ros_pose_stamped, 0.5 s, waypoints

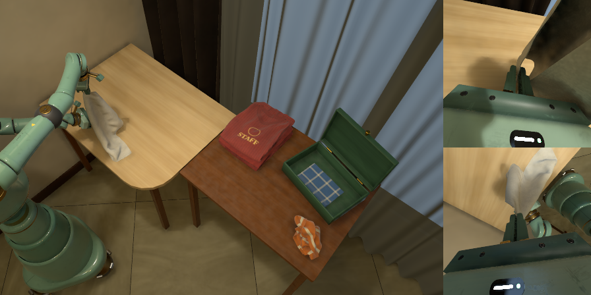R 570 63 370, 4 17 -98, -69 -71 -15, 2. L 593 99 127, 84 -19 -50, -21 -98 0, 7. Base. Camera 131 -1100 1615, 42 34 -84, 65 -76 2
right_pose: {position: {x: 0.5705, y: 0.0627, z: 0.3698}, orientation: {x: -0.924, y: 0.373, z: 0.012, w: 0.086}}
right_gripper: {position: 0.0022}
left_pose: {position: {x: 0.5931, y: 0.0991, z: 0.1268}, orientation: {x: 0.862, y: -0.093, z: 0.496, w: 0.054}}
left_gripper: {position: 0.0071}
base: {forward: 0.0000, left: 0.0000, turn_left: 0.000}

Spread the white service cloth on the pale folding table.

right_pose: {position: {x: 0.5704, y: 0.0629, z: 0.3700}, orientation: {x: -0.923, y: 0.374, z: 0.012, w: 0.086}}
right_gripper: {position: 0.0000}
left_pose: {position: {x: 0.5840, y: 0.0939, z: 0.1257}, orientation: {x: 0.861, y: -0.095, z: 0.496, w: 0.055}}
left_gripper: {position: 0.0009}
base: {forward: -0.0001, left: 0.0003, turn_left: 0.000}
